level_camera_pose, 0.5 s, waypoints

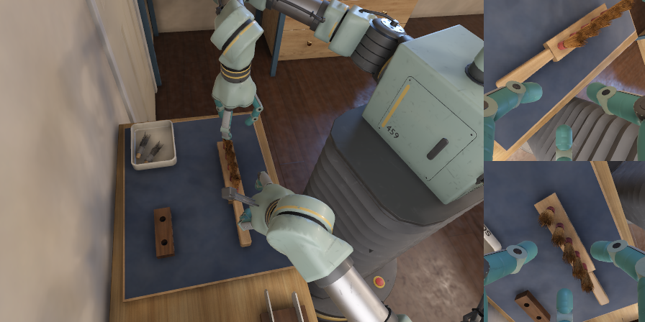R 9 575 500, 0 100 0, 68 0 -73, 60, tips 0 -38 147, 33 19 147, -32 19 147. L 72 587 293, -12 82 56, -16 -58 80, 50, tips 0 33 147, 29 -17 147, -29 -17 147. Base. Camera 756, 4 83 56, 100 -5 0
R502644375500600500568500427060t500500500i500500500m500500500 L518647323488582556484442580050t500500500i500500500m500500500 B500500500

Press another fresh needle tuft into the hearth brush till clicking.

done
